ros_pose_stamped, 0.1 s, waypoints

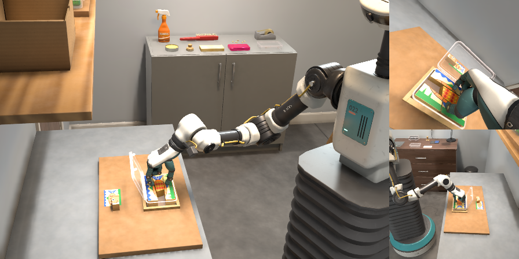R 454 -431 63, 1 -3 -100, 94 -34 2, 22, tips 16 20 125, 15 71 125, 7 44 66, -10 42 59, -22 40 53. Base. Camera 1057 676 952, -49 -73 -48, -84 54 4
pose: {position: {x: 0.4538, y: -0.4305, z: 0.0633}, orientation: {x: 0.819, y: 0.574, z: -0.005, w: 0.013}}
gripper: {position: 0.0223}
thumb: {thumb_x: 0.0159, thumb_y: 0.0202, thumb_z: 0.1247}
index: {index_x: 0.0151, index_y: 0.0706, index_z: 0.1247}
middle: {middle_x: 0.0068, middle_y: 0.0444, middle_z: 0.0664}
ring: {ring_x: -0.0096, ring_y: 0.0415, ring_z: 0.0590}
little: {little_x: -0.0215, little_y: 0.0404, little_z: 0.0534}
base: {forward: 0.0000, left: 0.0000, turn_left: 0.000}

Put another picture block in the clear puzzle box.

pose: {position: {x: 0.4534, y: -0.4303, z: 0.0748}, orientation: {x: 0.820, y: 0.572, z: 0.000, w: 0.011}}
gripper: {position: 0.0217}
thumb: {thumb_x: 0.0159, thumb_y: 0.0212, thumb_z: 0.1248}
index: {index_x: 0.0151, index_y: 0.0716, index_z: 0.1252}
middle: {middle_x: 0.0063, middle_y: 0.0439, middle_z: 0.0704}
ring: {ring_x: -0.0096, ring_y: 0.0411, ring_z: 0.0625}
little: {little_x: -0.0214, little_y: 0.0399, little_z: 0.0564}
base: {forward: -0.0002, left: 0.0001, turn_left: 0.000}
